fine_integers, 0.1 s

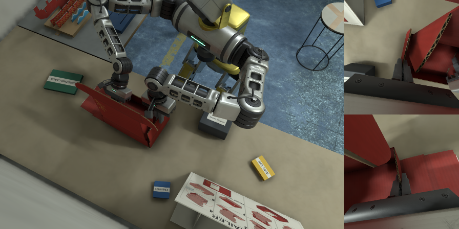R 518 -113 19, 60 14 -79, 21 -98 -2, 3. L 444 102 130, 15 13 -98, 20 -98 -10, 2. Base. Camera 696 412 990, -31 -30 -90, -68 73 -1
51837,-11278,1868,-28773,-2927,-9809,304,44365,10214,12974,-30056,-2917,-2420,240,0,0,0

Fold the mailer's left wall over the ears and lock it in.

51792,-11449,247,-29061,-2832,-9914,29,44391,10050,13049,-30128,-2792,-2540,0,5,-23,-7
